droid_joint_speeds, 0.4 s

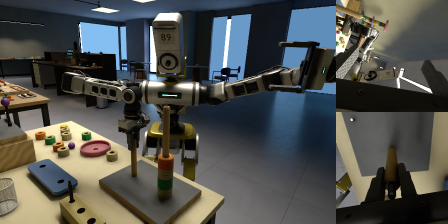R joints 108 39 -100 118 -77 85 15, 367 -118 167, 0 0 -100, 88 -47 0, 22. L joints -55 129 52 37 26 109 -160, 480 343 499, -1 -100 2, 14 2 99, 110. Torso joints 275. Base. Camera 1105 89 533, -96 -9 -28, -10 99 2

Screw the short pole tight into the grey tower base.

[0.14, -0.03, -0.17, 0.00, 0.07, -0.12, 2.05, 0.85, 0.00, 0.00, 0.00, 0.00, 0.00, 0.00, 0.00, 0.00, 0.000, 0.000, 0.000, 0.000]
